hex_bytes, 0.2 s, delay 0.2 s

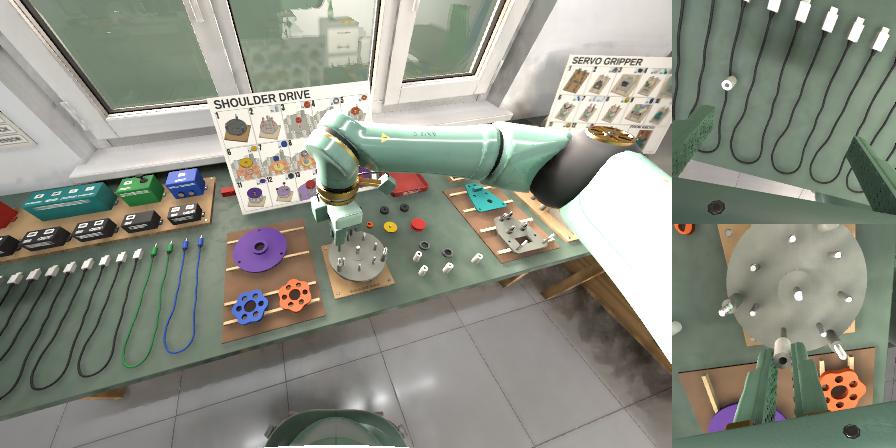R 3 383 277, 0 100 -1, 34 -1 -94, 14. L -680 337 143, 0 100 0, 94 0 35, 110. Base. Head 0 51. Camera 495, 0 78 63, 100 0 0

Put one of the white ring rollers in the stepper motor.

80480982E800800800E74800800800800800800000800800800800800
